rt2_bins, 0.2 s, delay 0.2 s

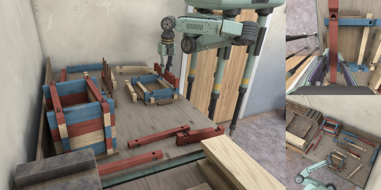R 474 136 942, 0 0 -100, 100 1 0, 19. Base. Camera 963 1061 1340, -32 -82 -47, -93 35 1

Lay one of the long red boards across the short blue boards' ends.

0 128 128 124 128 128 128 235 128 128 128
